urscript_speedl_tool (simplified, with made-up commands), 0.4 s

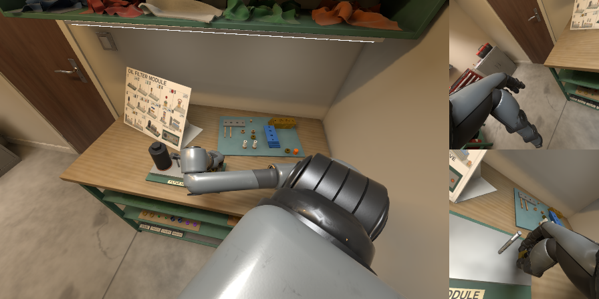R -52 572 401, -1 100 1, 50 0 87, 14, tips 16 33 123, 25 61 124, 6 66 124, -14 43 56. L -547 369 48, 0 100 0, 74 0 -67, 96, tips 17 13 122, 29 -106 123, 6 -107 125, -18 -107 121. Base. Head -48 48. Camera 623, 0 74 67, 100 0 0

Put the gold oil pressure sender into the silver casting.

right: speedl(in_tool([-0.003, 0.003, 0.001, -0.01, -0.03, 1.07]), a=5)
right: rq_move(254)
right: set_thumb([0.000, -0.003, 0.000])
right: set_index([0.000, -0.002, -0.005])
right: set_middle([0.000, -0.004, -0.005])
right: set_ring([0.000, 0.000, 0.000])
left: speedl(in_tool([-0.002, 0.001, 0.001, 0.00, 0.00, 0.00]), a=5)
left: rq_move(0)
left: set_thumb([0.000, 0.000, 0.000])
left: set_index([0.000, 0.000, 0.000])
left: set_middle([0.000, 0.000, 0.000])
left: set_ring([0.000, 0.000, 0.000])
set_base([0.000, 0.000, -0.003])
set_head([0.00, 0.00])
